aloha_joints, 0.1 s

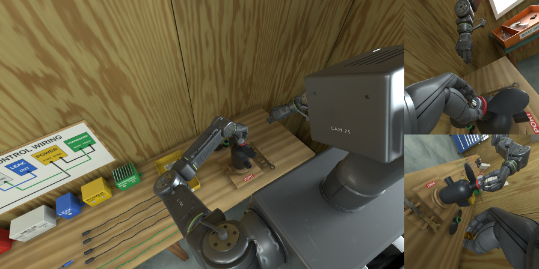R joints 55 76 -80 98 122 -31 -96, 495 -324 227, 44 0 -90, 16 98 8, 11, tips 12 27 104, 20 51 105, 5 52 105, -8 36 47, -19 35 43. L joints 57 14 -73 91 63 -57 1, 467 -115 249, -7 -8 -99, -35 94 -5, 22, tips 12 -18 105, 18 -53 106, 3 -53 106, -11 -45 102, -23 -47 92. Torso joints 875. Base. Camera 32 244 976, 60 -23 -77, -47 -88 -10
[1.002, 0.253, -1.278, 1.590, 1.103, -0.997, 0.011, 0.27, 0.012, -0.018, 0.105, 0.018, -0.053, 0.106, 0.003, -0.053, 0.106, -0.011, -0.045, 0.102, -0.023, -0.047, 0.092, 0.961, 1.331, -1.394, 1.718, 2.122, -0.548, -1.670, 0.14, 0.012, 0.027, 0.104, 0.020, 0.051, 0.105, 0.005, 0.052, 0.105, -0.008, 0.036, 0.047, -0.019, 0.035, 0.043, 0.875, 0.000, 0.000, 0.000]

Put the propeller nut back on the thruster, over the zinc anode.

[1.001, 0.253, -1.278, 1.588, 1.104, -0.996, 0.009, 0.30, 0.012, -0.018, 0.105, 0.017, -0.054, 0.106, 0.003, -0.054, 0.106, -0.011, -0.048, 0.102, -0.023, -0.049, 0.092, 0.962, 1.331, -1.394, 1.718, 2.123, -0.548, -1.670, 0.00, 0.011, 0.036, 0.102, 0.019, 0.047, 0.104, 0.005, 0.046, 0.103, -0.008, 0.036, 0.048, -0.018, 0.035, 0.043, 0.875, 0.000, 0.000, 0.000]
